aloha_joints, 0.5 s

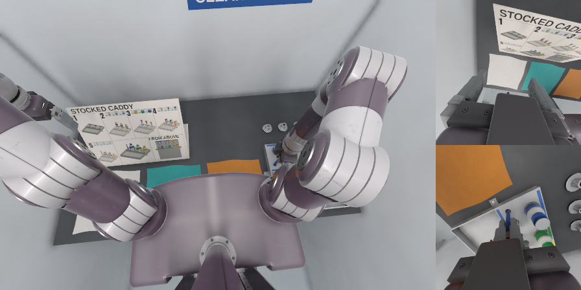R joints 30 3 67 109 9 2 -114, 242 -291 112, -1 1 -100, 96 -27 -1, 11. L joints 45 26 -7 109 0 52 -45, 336 463 342, 0 0 -100, 0 -100 0, 94. Torso joints 801. Base. Head -6 66. Camera 0 -5 854, 40 -4 -91, -10 -100 0
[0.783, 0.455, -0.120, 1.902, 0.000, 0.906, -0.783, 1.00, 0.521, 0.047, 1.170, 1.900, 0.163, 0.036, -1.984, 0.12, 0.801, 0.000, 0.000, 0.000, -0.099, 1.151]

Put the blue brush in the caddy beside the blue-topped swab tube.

[0.783, 0.455, -0.120, 1.902, 0.000, 0.906, -0.783, 1.00, 0.522, 0.045, 1.215, 1.858, 0.175, 0.033, -1.997, 0.00, 0.801, 0.000, 0.000, 0.000, -0.099, 1.151]
